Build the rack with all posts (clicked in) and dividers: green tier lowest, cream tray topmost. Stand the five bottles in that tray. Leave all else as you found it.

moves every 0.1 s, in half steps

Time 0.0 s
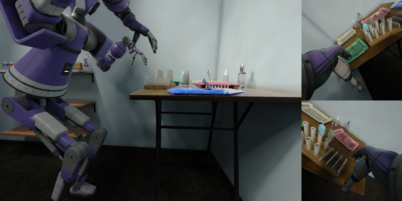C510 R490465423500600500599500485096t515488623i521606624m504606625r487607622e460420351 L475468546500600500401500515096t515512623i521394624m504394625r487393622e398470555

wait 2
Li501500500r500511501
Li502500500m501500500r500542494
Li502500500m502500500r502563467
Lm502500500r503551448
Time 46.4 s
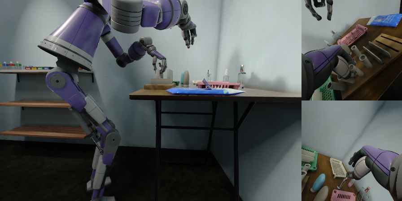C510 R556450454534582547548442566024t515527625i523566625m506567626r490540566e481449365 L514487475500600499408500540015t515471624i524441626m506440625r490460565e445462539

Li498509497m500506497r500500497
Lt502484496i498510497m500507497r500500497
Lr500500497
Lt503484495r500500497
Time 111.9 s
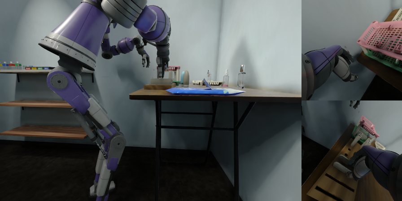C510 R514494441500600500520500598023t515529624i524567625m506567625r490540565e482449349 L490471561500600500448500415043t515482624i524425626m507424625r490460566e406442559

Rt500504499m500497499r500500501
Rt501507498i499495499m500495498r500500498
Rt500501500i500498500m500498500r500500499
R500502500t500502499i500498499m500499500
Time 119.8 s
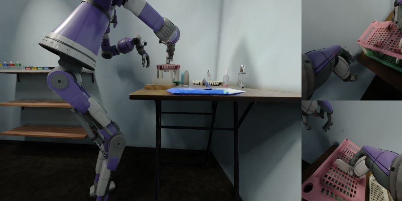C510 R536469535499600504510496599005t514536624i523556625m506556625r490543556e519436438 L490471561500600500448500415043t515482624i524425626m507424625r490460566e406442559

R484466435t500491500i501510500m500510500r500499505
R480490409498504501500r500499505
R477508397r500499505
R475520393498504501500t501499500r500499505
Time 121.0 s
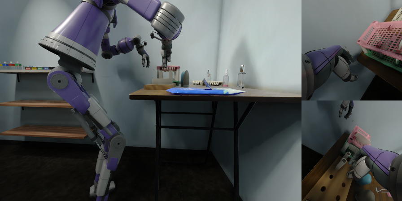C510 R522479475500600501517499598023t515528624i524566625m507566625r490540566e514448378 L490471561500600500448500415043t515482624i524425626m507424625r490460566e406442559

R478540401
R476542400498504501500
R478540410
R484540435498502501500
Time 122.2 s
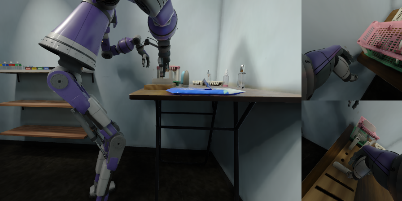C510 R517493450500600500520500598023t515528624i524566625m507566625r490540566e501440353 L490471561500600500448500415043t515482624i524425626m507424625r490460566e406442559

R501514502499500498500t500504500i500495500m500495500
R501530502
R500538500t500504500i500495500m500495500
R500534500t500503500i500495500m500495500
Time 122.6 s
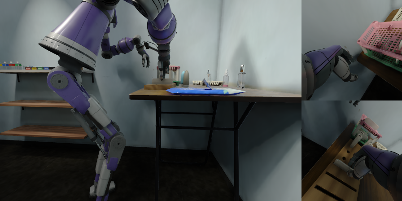C510 R517499450500600500520500598014t515532624i524561625m507561625r490540566e500442354 L490471561500600500448500415043t515482624i524425626m507424625r490460566e406442559

R502522499t500503500i500495500m500495500
Rt500503500i500495500m500495500
Rt500504500i500495500m500495500
Rt500504500i500495500m500495500
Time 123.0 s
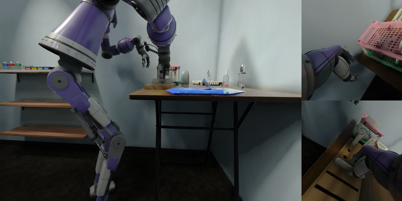C510 R517501450500600500520500598004t515536624i524555626m507554625r490540566e499443354 L490471561500600500448500415043t515482624i524425626m507424625r490460566e406442559

Rt500504500i500495500m500495500
Rt500502499i499498499m499499499
Rt501509497i498496498m499497498r500500498
Rt501517494i498493497m499494496r500500497
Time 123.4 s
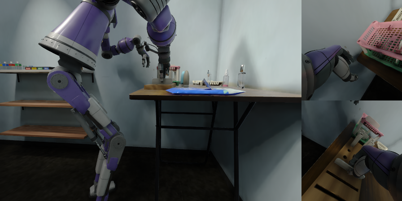C510 R517501450500600500520500598001t515537624i523553625m506553625r490540565e499443354 L490471561500600500448500415043t515482624i524425626m507424625r490460566e406442559

Rt502518493i498492496m499492496
Ri498491497r500500497
Ri498490496m500491496r500500497
hold
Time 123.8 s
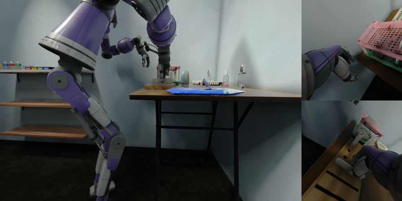C510 R517501450500600500520500598000t515538624i524553625m506552625r490540561e499443354 L490471561500600500448500415043t515482624i524425626m507424625r490460566e406442559

Rr500500497
hold
Rt501517494m498492496r500501497
R498498501
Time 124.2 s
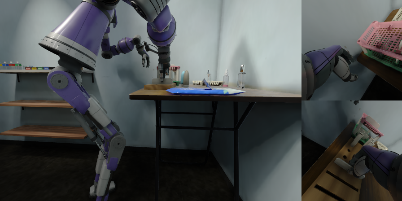C510 R517501450500600500520500598000t516538624i524553625m506552625r490541558e499443354 L490471561500600500448500415043t515482624i524425626m507424625r490460566e406442559

R498490501
R500480500r500501499
R501466497
R503456501
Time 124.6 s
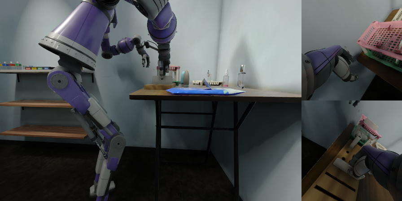C510 R517496450501600500520500598000t515538624i524553625m506552625r490542556e500442353 L490471561500600500448500415043t515482624i524425626m507424625r490460566e406442559

R518446516500502500500r499501499
R538440534500504500500
R556430551500506500500
R562428555498508501500
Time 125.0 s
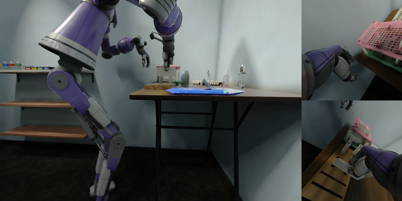C510 R525483457500600500523500597000t515538624i524553625m506552625r489543556e506442359 L490471561500600500448500415043t515482624i524425626m507424625r490460566e406442559

R566428559500508500500
R566430559500506500500e556492572
R568432560500506500500
R571436562500508500500
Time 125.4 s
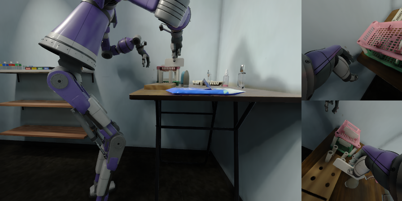C510 R539469470500600499528501596000t515538624i524553625m506552625r489543556e517441375 L490471561500600500448500415043t515482624i524425626m507424625r490460566e406442559

R568442560502508499500
R566444559501508497500
R554458547499506498500
R541470535499506498500
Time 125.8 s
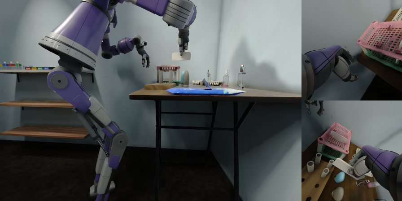C510 R551458481500600499533501595000t515538624i524553625m506552625r489543556e525437390 L490471561500600500448500415043t515482624i524425626m507424625r490460566e406442558

R520486518
hold
hold
hold
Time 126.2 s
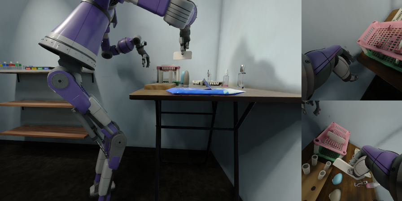C510 R553457482501600499534500594000t515538624i524553625m506552625r489543556e526436393 L490471561500600500448500415043t515482624i524425626m507424625r490460566e406442558

B501499505
B504497518
B509495536
B513492553
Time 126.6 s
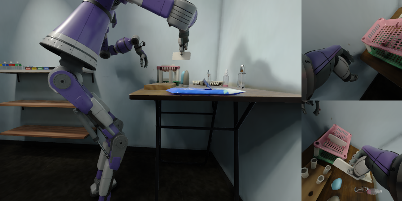C510 R553457490501600500527500596000t515538624i524553625m506552625r489543556e531436398 L484471564500600500454500411043t515482624i524425626m507424625r490460566e402442557

B515491562
B515491563
B513492558
B510494545
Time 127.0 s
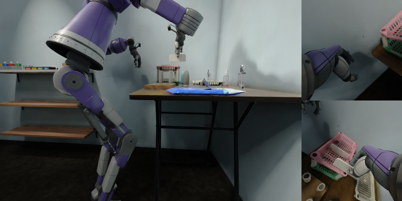C510 R550457511501600500510500599000t515538624i524553625m506552625r489543556e544436416 L469471572500600500469500405043t515482624i524425626m507424625r490460566e389442551

B505496525
hold
hold
hold
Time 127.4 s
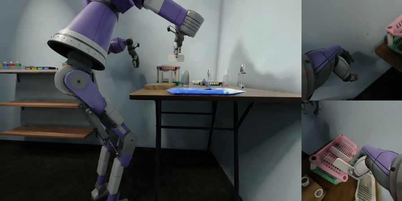C510 R549457514501600500507500600000t515538624i524553625m506552625r489543556e547436421 L466471573500600500472500404043t515482624i524425626m507424625r490460566e386442548

R500500500501500502500
hold
hold
hold
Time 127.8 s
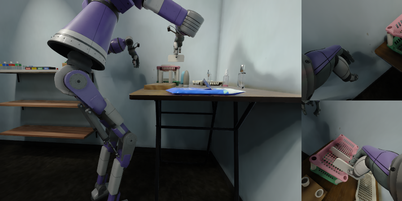C510 R549457514500600500507500600000t515538624i524553625m506552625r489543556e547436421 L467471573500600500472500404043t515482624i524425626m507424625r490460566e386442549

R494500522
R489500546
R480500573
R477502592
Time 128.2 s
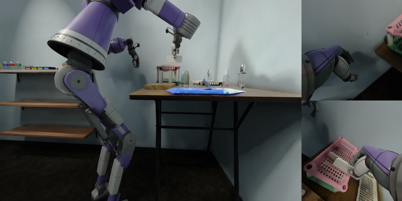C510 R546457525500600500507500600000t515538624i524553625m506552625r489543556e546435429 L467471573500600500472500404043t515482624i524425626m507424625r490460566e386442549

R474504604
R472510605t500517493
R473518602502498499500
R476526594
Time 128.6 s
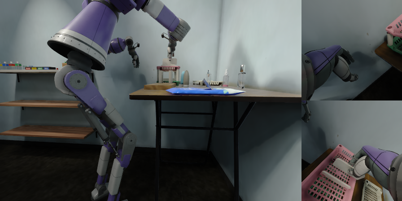C510 R540460546499600500507500600000t515538624i524553625m506552625r489543556e539433449 L467471573500600500472500404043t515482624i524425626m507424625r490460566e386442549

R484532565
R490532534
R496526512
R500514504
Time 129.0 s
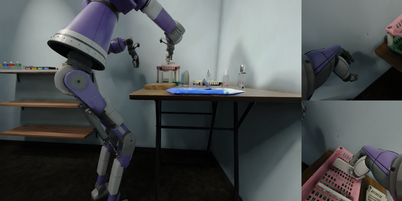C510 R538466553500600500506500600000t515538624i524552625m506552625r489543556e534433457 L467471573500600500472500404043t515482624i524425626m507424625r490460566e386442549

R500506500
R500504500
hold
hold
hold
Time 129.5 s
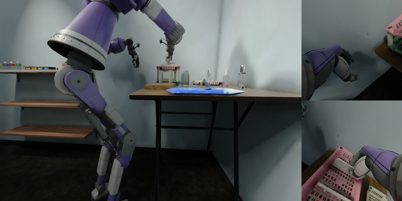C510 R538466553500600500507500600000t515538624i524552625m506552625r489543556e534434457 L467471573500600500472500404043t515482624i524425626m507424625r490460566e386442549

R502502499502502499500
R502504499505506496500
R501508497507508495500
R497510499
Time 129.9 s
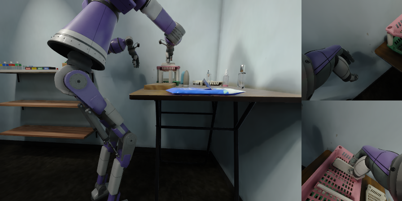C510 R539468553502600503510496599000t515538624i524552625m506552625r489543556e534435455 L467471573500600500472500404043t515482624i524425626m507424625r490460566e386442549

R498512501
R500512500
R500512500
R500512500
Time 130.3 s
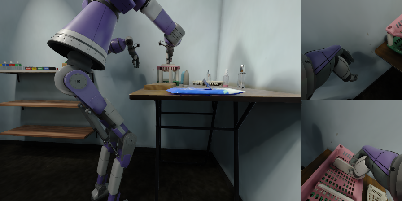C510 R539470553502600504510496599000t515538624i524552625m506552625r489543556e534437454 L467471573500600500472500404043t515482624i524425626m507424625r490460566e386442549

R500514500
R502516499
R502516499
R500518500
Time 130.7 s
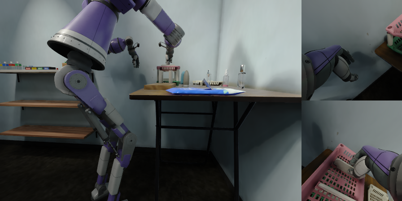C510 R538472553502600504510496599000t515538624i524552625m506552625r489543556e533438454 L466471573500600500472500404043t515482624i524425626m507424625r490460566e386442549

R502516499
R502514499t502517494i497490496m500491495
R501512497
hold
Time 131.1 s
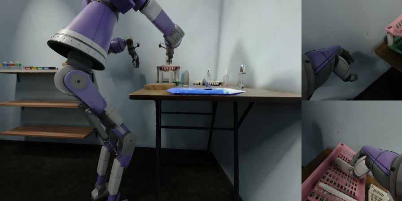C510 R539473553503600504510496599000t515538624i523552625m507552625r489543556e533438454 L466471573500600500472500404043t515482624i524425626m507424625r490460566e386442549

hold
R500506500t501514495i498492497m499494497 L520498492500508500500t500498500i500503500m500501500
R502504499t500506498i499497499m499497499 L544494480500516500500i500502500
R502502499500500500500t500499500i500501500m500501500 L571492466500524500500t501493499i499504499m500503499r500500499
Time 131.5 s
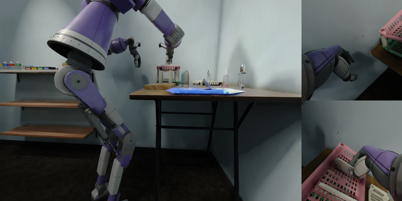C510 R539473553502600504510496599001t515537624i523553625m506553625r489543556e533438454 L472470570500600500465500406040t515481624i524427626m507425625r490460566e390443549

R502498499t500499500i500501500 L589490459500530500500t500499500i500501500m500501500r500500501
R500480500t500498500i500502500m500502500 L596488449500536500500t500495500i500503500m500502500r500500499
R502458495t500498500i500502500m500502500e514480498 L593486446500538500500t500501500i500499500r500500501
R513450469500502500500t500496500i500505500m500505500e528482473 L589486437499538498500t500497500i500501500r500500499
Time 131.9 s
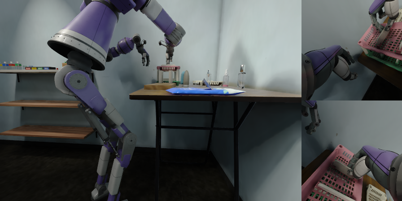C510 R539468553503600504511496599006t515534624i523555625m507555625r489543556e534437454 L491468560499600500443500418034t515477624i524428625m506427625r490460566e407449550

R528462437498506501500t500491500i500511500m500511500r500498505 L585486432499538498500t500502500i500499500m500501500r500500501
R539480412499510503500t500493500r501497506 L577486429499538498500
R545494399499510503500t500496500r501498508 L569486430500538500500
R546502397498510501500i501503500 L560488425500536500500
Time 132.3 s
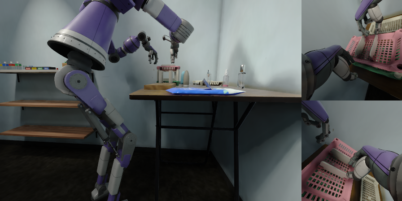C510 R547464534502600503517496598023t515527624i523566625m507566625r490540563e541438440 L507465546499600500423500436036t515479624i524428625m506427625r490460566e422451549

R544506397496510502500r500500504 L556486416499534498500
R543508400496510502500 L548482407499534498500e561500486
R545510399499510503500 L539480401500536500500
R545512399499510503500 L528494400500536500500
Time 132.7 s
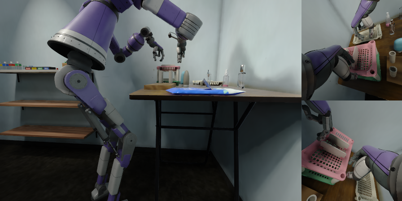C510 R556466513501600502524497597024t515527624i524566625m507566625r490540566e545439420 L516461526500600501409500458036t515479624i524428625m506427625r490460567e435451546

R545514399496510502500 L520514401498534501500
R545514399496510502500e501484402 L513530400497534499500
R543514400498510501500 L511540402497532499500
R545514399498510501500 L509548412500530500500
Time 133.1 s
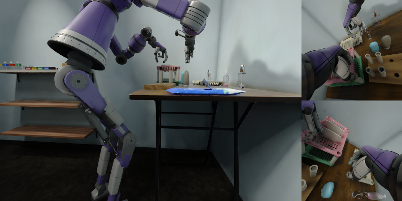C510 R566469492501600501531499595024t515527624i524566625m507566625r490540566e545437399 L519468506500600500402500480036t515479624i524428625m506427625r490460567e441456540

R540512408498510501500 L507552432500524500500
R534512425499508503500 L502554458
R522508448499506503500 L501548482
R513504473498504501500 L500532496
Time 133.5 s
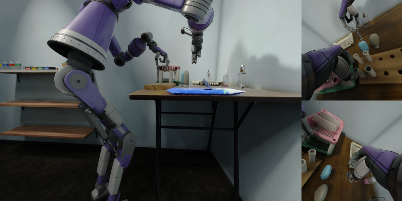C510 R572470478500600500536500593024t515527624i524566625m507566625r490540566e542433385 L520478498500600500401500488036t515479624i524428625m506427625r490460567e440460535

R505502491 L500516500
L501508502
R500500500
hold
hold
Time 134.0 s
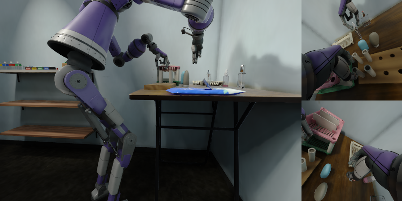C510 R572471477500600500537500593024t515527624i524566625m507566625r490540566e542432385 L520480498500600500401500488036t515479624i524428625m506427625r490460567e439461535

hold
L501516502500502500500t500495500i500505500m500504500
L502532504
L500540504500500500500i500505500m500504500
L501534502t500496500i500505500m500504500e486504502
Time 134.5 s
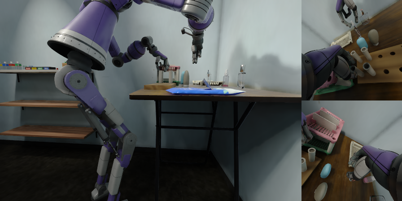C510 R572471478500600500537500593024t515527624i524566625m507566625r490540566e542432385 L520485499500600500401500489027t515474624i524433625m506431625r490460567e436462534

L500522500i500505500m500504500
Lt500496500i500505500m500504500
L500500500t500496500i500506500m500504500
Lt500496500i500506500m500504500
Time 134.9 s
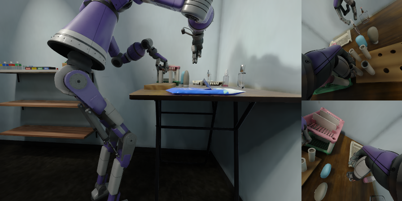C510 R572471478500600500537500593024t515527624i524566625m507566625r490540566e542432385 L520488499500600500401500489018t515471624i524438626m506436625r490460567e435462535

Lt500501500i500501499m500504500
Lm500505500
Lt500494499i499504499m500501500r500500499
Lt501485496i499508498m500503498r500500497
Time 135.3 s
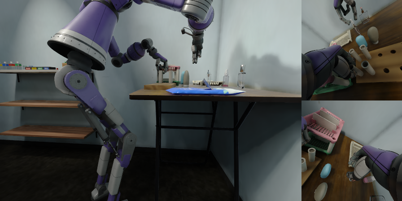C510 R572471478500600500537500593024t515527624i524566625m507566625r490540566e542432385 L520488499500600500401500489017t515472625i524440625m506439626r490460566e435462535

Lm500502498
Lt501486496i499508498m499505498r500500497
Lt502486496m499506497r500500497
Li498508497r500500497
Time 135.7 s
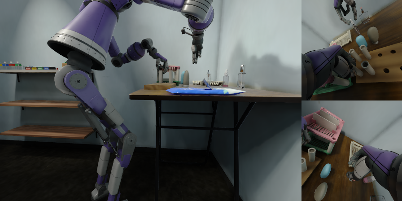C510 R572471478500600500537500593024t515527624i524566625m507566625r490540566e542432385 L520487499500600500401500489014t514469624i525441626m506438625r490460562e435462535

L500498500t502486496i498509497r500500497
L500490500t502485496r500500497
L500480500
L500466500t503484495r500499497
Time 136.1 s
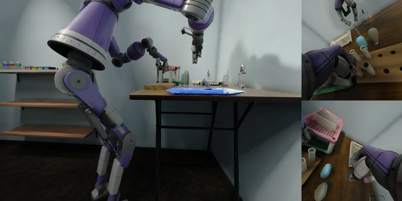C510 R572471478500600500537500593024t515527624i524566625m507566625r490540566e542432385 L520486499500600500401500489014t514469624i525442626m506439625r490460559e436461535

L500454500i497509497m500506498
L501438502t503483495
L504420505i497510496r500499499
L508406514i498511496m500507497
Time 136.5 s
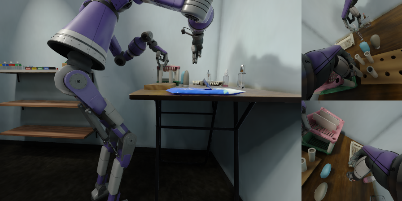C510 R572471478500600500537500593024t515527624i524566625m507566625r490540566e542432385 L521473499500600500401500489014t515469624i523441626m506438625r490458557e442458536

L511400521500498500500r500499499
L514398529500496500500
L519400535t503482494e551434533
L527414549501496502500i498511496e538422545
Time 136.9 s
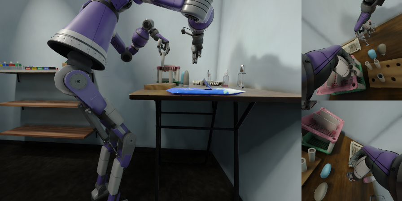C510 R572471477500600500537500593024t515527624i524566625m507566625r490540566e542432385 L524452505500600500401500487014t515469624i524441626m506439625r490457556e452448541

L533430564501494502500t503481494e521420550
L542458580500492500500i498512496m500508497e501436545
L548486589499490498500e491462532
L552504595499490498500e491480519
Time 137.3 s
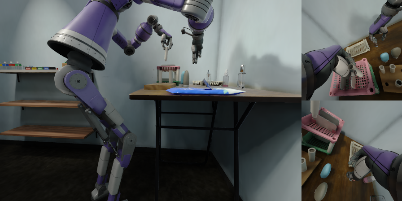C510 R572471478500600500537500593024t515527624i524566625m507566625r490540566e542432385 L532443520500600500402500482014t515469624i525442626m507439625r490457556e454435549

L552510595500490500500
L550508594502490499500
L551506596502490499500
L550502594501490497500e518484497
